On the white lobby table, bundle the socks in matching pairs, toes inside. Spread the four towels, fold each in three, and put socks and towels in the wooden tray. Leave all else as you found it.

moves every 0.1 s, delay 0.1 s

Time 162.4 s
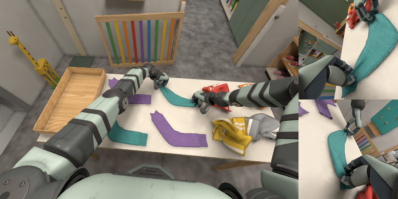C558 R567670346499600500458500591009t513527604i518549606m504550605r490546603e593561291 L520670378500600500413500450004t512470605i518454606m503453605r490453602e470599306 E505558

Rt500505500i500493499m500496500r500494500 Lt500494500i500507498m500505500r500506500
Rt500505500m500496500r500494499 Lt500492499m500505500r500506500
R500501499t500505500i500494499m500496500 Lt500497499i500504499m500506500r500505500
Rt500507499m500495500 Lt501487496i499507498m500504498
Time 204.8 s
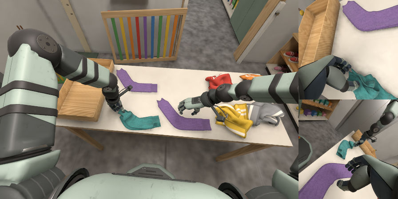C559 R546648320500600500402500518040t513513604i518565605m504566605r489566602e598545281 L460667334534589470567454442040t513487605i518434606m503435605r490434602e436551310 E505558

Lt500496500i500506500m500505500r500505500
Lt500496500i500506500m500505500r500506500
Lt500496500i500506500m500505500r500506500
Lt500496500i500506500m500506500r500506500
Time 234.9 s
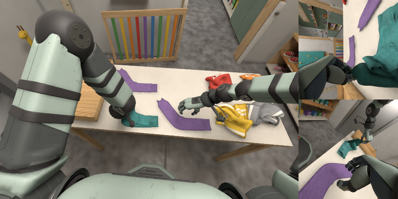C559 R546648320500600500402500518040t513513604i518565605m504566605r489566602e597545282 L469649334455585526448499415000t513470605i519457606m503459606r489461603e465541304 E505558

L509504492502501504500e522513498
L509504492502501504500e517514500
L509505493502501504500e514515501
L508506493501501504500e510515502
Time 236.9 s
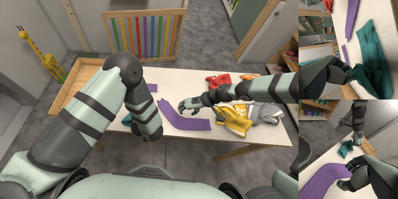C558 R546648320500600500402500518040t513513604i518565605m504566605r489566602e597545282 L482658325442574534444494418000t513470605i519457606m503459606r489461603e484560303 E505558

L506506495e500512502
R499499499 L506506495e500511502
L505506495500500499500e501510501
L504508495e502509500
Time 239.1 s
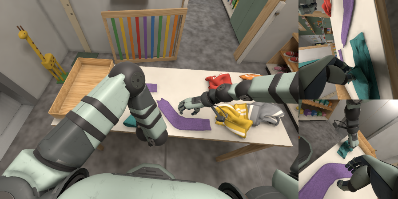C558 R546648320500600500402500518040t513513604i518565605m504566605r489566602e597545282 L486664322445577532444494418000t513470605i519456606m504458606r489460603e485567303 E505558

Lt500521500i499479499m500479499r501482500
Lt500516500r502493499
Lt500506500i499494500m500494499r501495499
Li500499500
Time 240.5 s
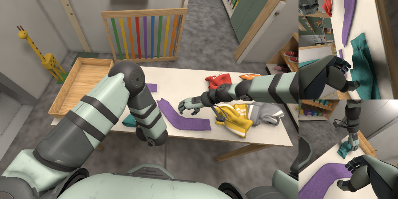C559 R546648320500600500402500518040t513513604i518565605m504566605r489566602e597545282 L487663322445577532444494418041t513487604i518434605m503434605r489434602e485566303 E505558

L501487497498500497500
L501487497498500496500
L499487498497501496500
L488486503494504494500
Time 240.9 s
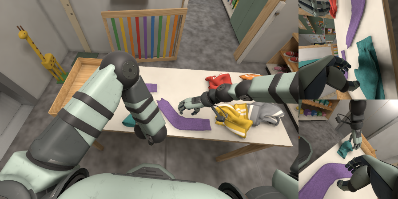C558 R546648320499600500402500518040t513513604i518565605m504566605r489566602e597545282 L487657321450582529443494418041t513487604i518434605m503434605r489434602e480558304 E505558

L478484507491506491500
L472483510490507489500
L472483510490508489500
L473482510490508488500
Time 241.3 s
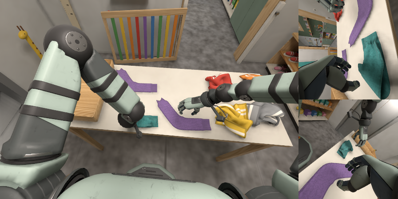C559 R546648320500600500402500518040t513513604i518565605m504566605r489566602e597545281 L479652324463590523436492424041t513487604i518434605m503434605r489434602e456548309 E505558

L474481510489509488500e392498474
L474481510489509489500e408505466
L474483511490509489500e430508464
L471487514492511491500
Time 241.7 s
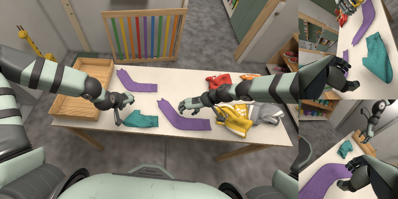C558 R546648320500600500402500518040t513513604i518565605m504566605r489566602e598545282 L468643330482598510424493435041t513487604i518434605m503434605r489434602e407546297 E505558

L468491516495514494500
L466494517496515496500
L465494518496515496500
L465493518496515496500
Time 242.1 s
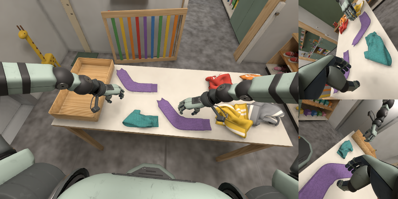C558 R546648320500600500402500518040t513513604i518565605m504566605r489566602e598545282 L456641336491599506414495450041t513487604i518434605m503434605r489434602e395549288 E505558

L467493517496515496500
L467494517496515496500
L468495516496514496500
L480496509497509498500
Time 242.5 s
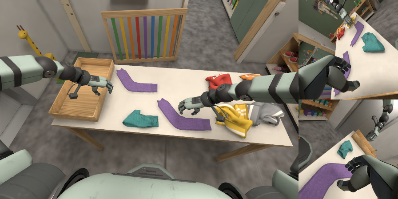C558 R546648320500600500402500518040t513513604i518565605m504566605r489566602e598545282 L442638344499600502405499470041t513487604i518434605m503434605r489434602e392550285 E505558

L494498502
hold
hold
hold
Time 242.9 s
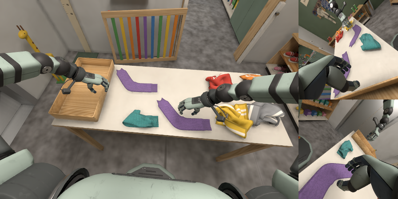C559 R546648320500600500402500518040t513513604i518565605m504566605r489566602e598545281 L438638346500600500403500475041t513487604i518434605m503434605r489434602e393551286 E505558

hold
L501499499
L502499499
hold
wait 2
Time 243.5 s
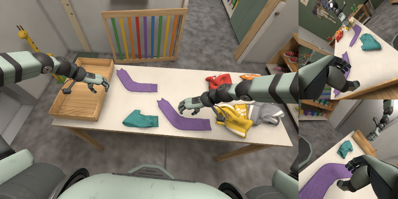C559 R546648320500600500402500518040t513513604i518565605m504566605r489566602e598545281 L439638346500600500403500475041t513487604i518434605m503434605r489434602e393550286 E505558

R489503498500499500500t500502500i500498500m500498500r500498500 L510506490501503496500t500498500i500501500m500501500r500502500
R477506497500498501500t500505500i500495500m500495500r500495500 L520512482501506493500t500494500i500505500m500505500r500505500
R471507496500497501500m500495500r500495500 L525515478501508492500t500491500i500508500m500508500r500509500
R472507496500497501500t500504500i500496500m500496500r500495500e487510514 L525515479501508492500t500489500i500511500m500510500r500511500e498516504
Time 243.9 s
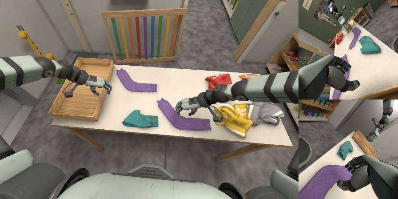C558 R542649320499600500401499517036t513515604i518564605m504564605r489564602e596546284 L443640342505600500402505479038t513485604i518436605m503435605r489436602e392553286 E505558

R472508496500497501500i500499500m500499500e486510514 L525516478500508492500t500489500i500511500m500511500r500511500e498517504
R473507496501497501500t501510498i500495499m500497499e485510514 L524515478500508492500i500508500r500504500
R473507496501497501500t500501500i500499500m500499500 L525514478501508492500t500494498i500503499m500502499r500504500
R473507496t500504500i500498500m500498500 L525515478501508492500t500501500i500501500m500501500
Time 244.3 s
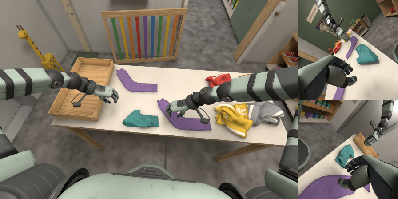C559 R530652319498600500401498513027t513520604i518559605m504560605r489560602e590550290 L454647333516599500402516491013t513473604i518448605m503448605r489448602e391559287 E505558

R472507496500498501500t499497501i500501501m500501500 L525515478501508492500t500499500i500503500m500503500r500504500
R472507496500497501500 L525515479501508492500t500497499i500502499m500501500
R473508496500497501500i500501500m500501500 L525515480501507492500t501484494i500508497m500504498
R475508497500498501500 L524515480500507492500t500500501i500501501m500502501
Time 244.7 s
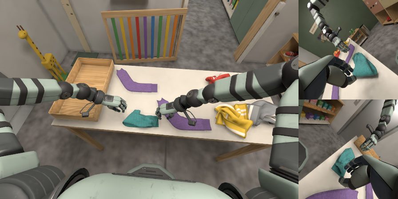C559 R518656317497600500400497509025t513521604i518559605m504559605r489559602e582553295 L465654324527596499404527503009t513471604i518451605m503450605r489451602e393565291 E505558

R483510498t500499500 L517514487500505495500t500501501i500499501m500500501
R493513499501499500500 L509513494t501493498i499504499m500502500
R497515499 L505513498t500502501i500499500m500501500
R497515499 L504513499t500496499i500503499m500502499
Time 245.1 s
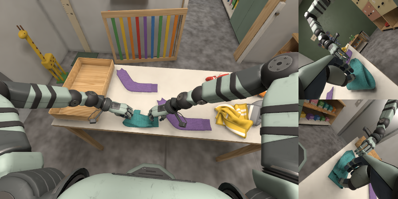C559 R510660317497600500400497506027t512520604i518559605m504560605r489559602e576558299 L472660319534594496407534510002t513466603i517453604m503451605r489451602e397571295 E505558

R497515499 L504513499t499506502i501498501m500499500
R497514500 L504512499
R499509499 L503507499i500498501m500499501
R500503499
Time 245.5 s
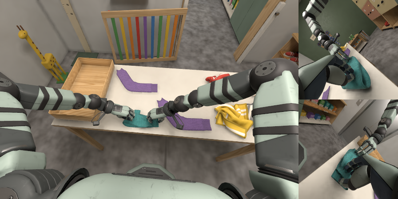C559 R508667317497600500400497506027t512519604i518559605m504560605r489559602e573563301 L473666319534594497407534510003t513467604i518453605m503452604r489451602e399575297 E505558

hold
hold
hold
R501501499 L500501499
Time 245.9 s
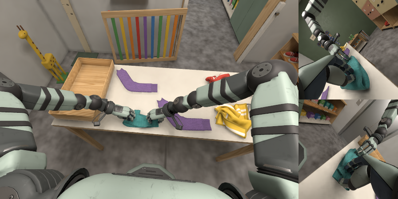C559 R508668317497600501400497506027t512519604i518559605m504560605r489559602e573564301 L474666319534594497407534510005t512469604i518452605m503452605r489451602e400575297 E505558

R501503499 L500502499
R501504499 L501503499
R500504499 L501502499
R500504499 L501502499
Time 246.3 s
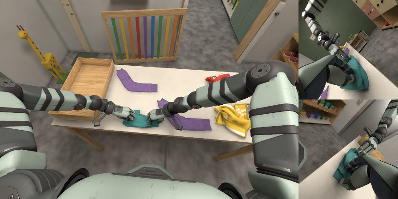C559 R508669317497600501400497506027t512519604i518559605m504560605r489559602e573565301 L474667319534594497407534509005t512469604i518452605m503452605r489451602e400576298 E505558

R501503499 L500502499
R501502499
R501502499 L501501500
Lt500501501
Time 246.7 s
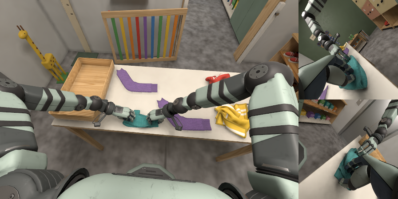C558 R508670317496600501400496506027t512519604i518559605m504559605r489559602e573566301 L473668319534594497407534510005t513469604i518452605m503452605r489451602e400577298 E505558

Rm499501501
Lt500502501
Ri500501501m499501502 L500500499
Rm500502502
hold
Rt500501500i500498500m500499501r500498500
R500503499t500505500i500495500m500495500r500495500 Lt500503500
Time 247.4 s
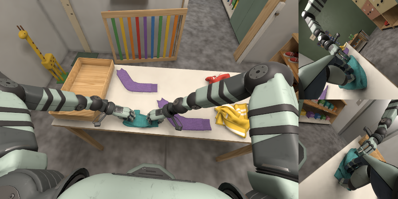C558 R508670317496600501400496506026t512519604i518559606m503558605r489559602e573566302 L474668319534594497407534510005t513469605i518452605m503452605r489451602e400577298 E505558

R499504499i500494500r500495500
R499504500i500494500m500495500r500495500
Rt500504500i500494499m500496500r500495500
R501504499t500504500i500494500m500496501r500495500
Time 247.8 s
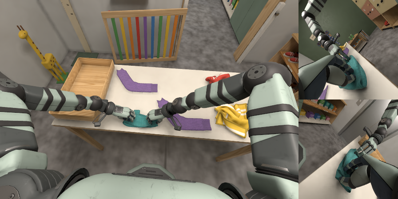C558 R507670318496600501400496506016t513524604i518552606m503553604r489554602e572567302 L474669319534594497407534510006t513470604i518452605m503452605r489451602e400577298 E505558

R500504499t500504500i500494500m500496501r500494500
R500503499t500505500i500494500r500494500
R500504499t500505500i500493500m500496501r500494500
R500504499t500506500i500493499m500496501r500494500
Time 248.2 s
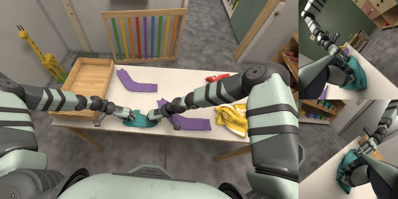C558 R506670318496600501400496506007t513527605i518547606m503548605r489547603e572567302 L474669319534594497407534510006t513470604i518452605m503452605r489451602e400577298 E505558

R500504499t500506500i500493499m500496501r500494500
R501504499t500507499i500494498m500496500r500494500
R501504499t500507499m500501500
R501504499t501516495i499493497m500497499
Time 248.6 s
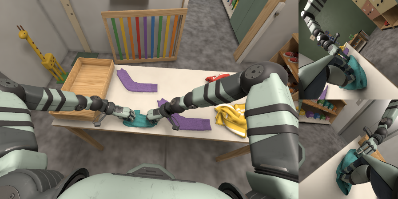C558 R505670318496600501400496506001t512529606i518540605m503543605r489540603e571567302 L474669319534594497407534510006t513470604i518452605m503452605r489451602e400577298 E505558

Rt503527489i498487494m500494497 Lt499502501
Rt505534483i497483491m501491496
R501503499499500500500t505533483m501493497
R501503499
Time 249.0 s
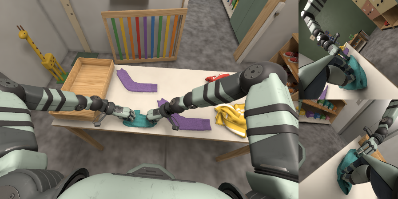C558 R505670318496600501400496506000t511532605i518540605m504541604r489538603e570567302 L474668319534594497407534510006t513470605i518452605m503452605r489451602e400577298 E505558

hold
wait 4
R500500499500500500500
R500496499
R499493499500500501500
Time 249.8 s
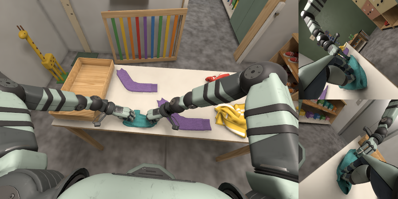C558 R504670318496600500400496506000t511533605i518540605m504542604r489538603e570567302 L473668319534594497407534509006t513470605i518452605m503452605r489451602e400577298 E505558

R499492499
R498491499500500502500e504499499
R498491500e504499499
R499491500500500501500
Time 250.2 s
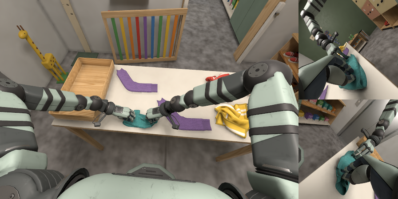C558 R503666318494600500400494506000t511533604i518540605m504542604r489538603e572565301 L473669319534594497407534509005t512470605i518452605m503452605r489451602e400577298 E505558

R499492499500500501500 Lt500502500
R497492499
R495492500500500500500
R494493500500501499500
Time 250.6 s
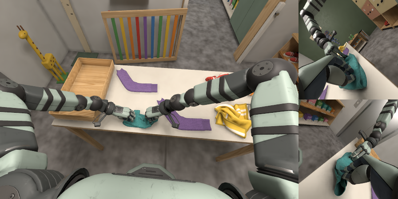C559 R502663318493600500400493506000t511534604i518540605m504542604r489538603e572563301 L473669319534594497407534509005t513470604i518452605m503452605r489451602e400577298 E505558

R494493500
R494493500500501499500
R495493500500501498500
R494493500
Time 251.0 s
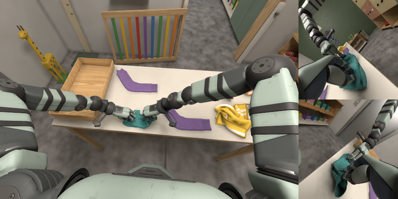C559 R500661318495600500400495508000t511534604i518540605m504542604r489538603e570561301 L474669319534594497407534510006t513470604i518452605m503452605r489451602e400577298 E505558

R494493500500500499500
hold
R500498499
hold
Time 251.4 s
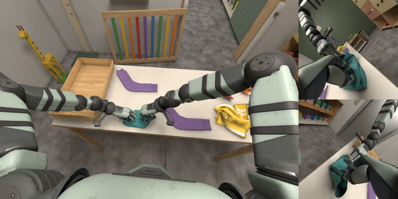C559 R498658319496600500400496508000t511534604i518540605m504542604r489538603e568559301 L474669319534594497407534510006t513470604i518452605m503452605r489451602e400577298 E505558

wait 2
Lt500502501
hold
R498499499
R494498500500501499500
R491497500500501498500
R490497500500500497500
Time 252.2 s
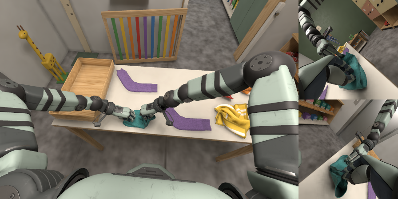C559 R497658319497600500400497509000t511534604i518540605m504542604r489538603e567558302 L473669319534594497407534510006t513470605i518452605m503452605r489452602e400577298 E505558

R490497500500500497500
R490497500500501498500 Lt499503501
R491497501500501498500
R490497501500500498500
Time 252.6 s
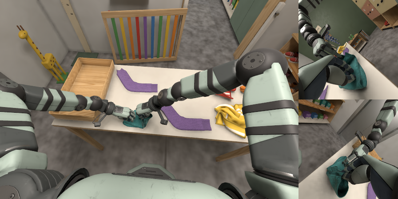C559 R492657319501600500400501509000t511534604i518540605m504542604r489538603e562557302 L474669319534594497407534510005t513470605i518452605m503452605r489451602e401577298 E505558

R490498500500500497500 L499497499
R491500500500500497500 L495493499t500502500
R492501501500500497500 L493490500t500502500
R493502500500500497500 L493489500t500500499e492496493
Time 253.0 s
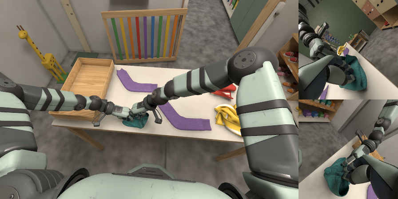C559 R488657320505600499401505510000t511534604i518540605m504542604r489538603e555556302 L472667319534594497406534509007t512471605i518452605m503452605r489451602e399575297 E505558

R493502499500500496500 L490487501500500501500t500499499e490494492
R493503499500500496500 L485483502501500502500e491486491
R493504499500500496500i497482491 L482480504501500503500t500499500e492483492
R494505499500500496500 L481480504500500504500
